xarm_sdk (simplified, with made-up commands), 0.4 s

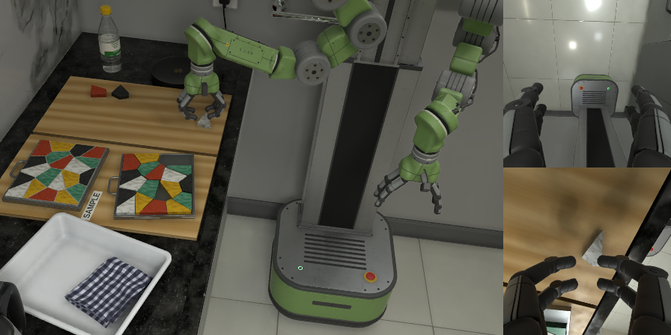R 157 -492 51, 1 -1 -100, -34 94 -1, 27, tips 18 -22 131, 18 21 130, -18 22 130, -18 -22 130. L 380 77 26, 0 0 -100, 0 -100 0, 126, tips 18 74 147, 18 -74 147, -18 -74 147, -18 74 147. Base. Camera 1405 -278 978, -75 -3 -66, -11 99 7
right.set_servo_cartesian([157.2, -492.5, 50.7, -179.6, 0.2, -160.1])
right.set_gripper_position(182)
right.move_thumb(18.3, -21.7, 130.8)
right.move_index(18.4, 21.4, 130.3)
right.move_middle(-18.4, 21.5, 130.2)
right.move_ring(-18.4, -21.5, 130.4)
left.set_servo_cartesian([380.2, 77.4, 26.4, -179.9, 0.1, 0.0])
left.set_gripper_position(850)
left.move_thumb(18.4, 74.0, 146.6)
left.move_index(18.4, -74.1, 146.5)
left.move_middle(-18.4, -74.1, 146.5)
left.move_ring(-18.4, 74.1, 146.5)
base.move(0.0, 0.0, 0.0)

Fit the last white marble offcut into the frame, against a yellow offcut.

right.set_servo_cartesian([142.2, -481.5, 40.9, -179.7, -0.1, -159.4])
right.move_thumb(18.3, -21.6, 131.0)
right.move_index(18.4, 21.8, 130.4)
right.move_middle(-18.4, 22.0, 130.3)
right.move_ring(-18.4, -21.9, 130.4)
left.set_servo_cartesian([380.3, 77.3, 26.4, -179.9, 0.1, 0.0])
base.move(-0.1, 0.2, 0.0)
